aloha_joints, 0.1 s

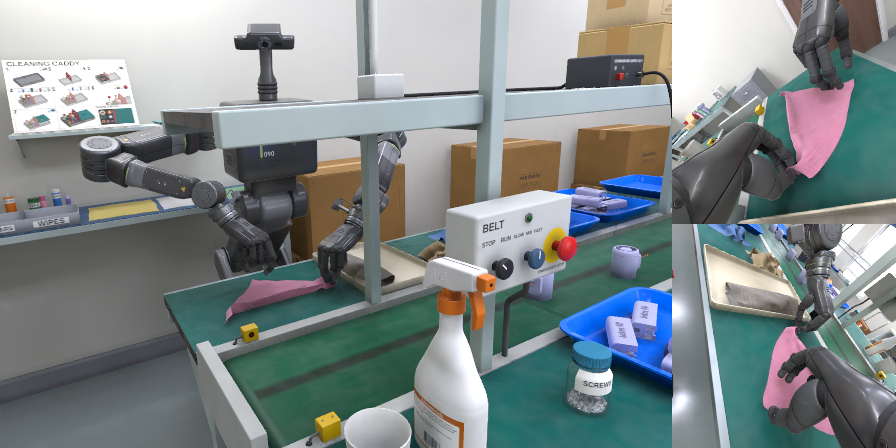R joints 76 72 -96 120 63 -36 15, 414 -237 42, 1 0 -100, 74 67 1, 42, tips 15 18 125, 24 76 126, 6 75 126, -10 41 66, -21 39 60. L joints 91 4 -121 57 -27 26 115, 563 -107 29, 4 -17 -99, -21 96 -17, 0, tips 18 -36 123, 23 -50 124, 7 -45 125, -10 -43 56, -22 -42 51. Torso joints 245. Base. Camera 1482 -620 461, -83 49 -27, 51 86 -5
[1.593, 0.063, -2.117, 0.995, -0.463, 0.460, 2.014, 0.00, 0.018, -0.036, 0.123, 0.023, -0.050, 0.124, 0.007, -0.045, 0.125, -0.010, -0.043, 0.056, -0.022, -0.042, 0.051, 1.330, 1.254, -1.668, 2.092, 1.108, -0.635, 0.255, 0.44, 0.015, 0.018, 0.125, 0.024, 0.076, 0.126, 0.006, 0.075, 0.126, -0.010, 0.041, 0.066, -0.021, 0.039, 0.060, 0.245, 0.000, 0.000, 0.000]

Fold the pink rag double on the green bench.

[1.593, 0.063, -2.117, 0.995, -0.463, 0.460, 2.014, 0.00, 0.017, -0.049, 0.119, 0.022, -0.045, 0.122, 0.005, -0.039, 0.121, -0.011, -0.043, 0.056, -0.021, -0.042, 0.051, 1.298, 1.224, -1.673, 2.065, 1.064, -0.611, 0.279, 0.44, 0.015, 0.018, 0.125, 0.024, 0.076, 0.126, 0.006, 0.075, 0.125, -0.010, 0.041, 0.066, -0.021, 0.039, 0.060, 0.245, 0.000, 0.000, 0.000]
